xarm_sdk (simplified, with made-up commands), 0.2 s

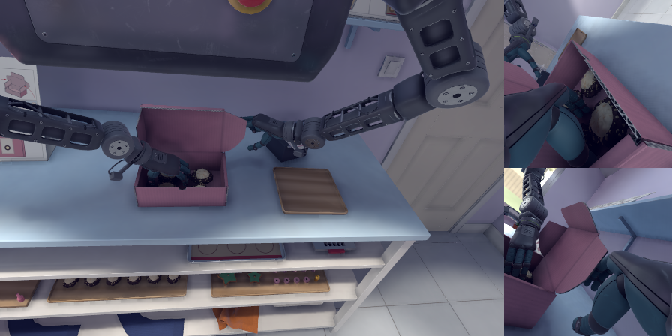R 345 -172 122, 31 57 -77, 34 69 64, 53, tips 15 13 124, 24 81 125, 6 81 125, -10 40 66. L 265 61 18, 34 -3 -94, 3 100 -2, 81, tips 15 2 125, 21 -94 125, 4 -95 125, -13 -95 122. Base. Camera -376 -10 624, 74 -21 -64, -16 -98 13
right.set_servo_cartesian([344.6, -171.6, 121.8, 140.0, 1.0, 152.9])
right.set_gripper_position(469)
right.move_thumb(15.0, 12.8, 124.5)
right.move_index(23.7, 80.8, 125.4)
right.move_middle(6.1, 80.7, 125.3)
right.move_ring(-10.0, 40.2, 66.4)
left.set_servo_cartesian([264.5, 61.5, 17.8, -178.7, 19.7, 178.5])
left.set_gripper_position(718)
left.move_thumb(15.0, 1.7, 124.6)
left.move_index(21.3, -94.3, 125.4)
left.move_middle(4.0, -94.5, 125.5)
left.move_ring(-12.5, -94.9, 122.0)
base.move(0.0, 0.0, 0.0)

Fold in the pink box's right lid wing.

right.set_servo_cartesian([316.4, -174.3, 124.6, 140.0, 1.1, 152.9])
right.set_gripper_position(467)
right.move_thumb(15.3, 13.1, 124.6)
right.move_index(23.8, 80.8, 125.4)
right.move_middle(6.1, 81.4, 124.8)
right.move_ring(-10.0, 40.2, 66.5)
left.set_servo_cartesian([263.1, 62.4, 9.8, -180.4, 19.6, 178.0])
left.set_gripper_position(741)
left.move_thumb(15.3, 1.6, 124.7)
left.move_index(24.3, -99.6, 125.2)
left.move_middle(4.1, -94.1, 125.5)
left.move_ring(-12.5, -94.4, 122.0)
base.move(-0.1, -0.2, 0.0)
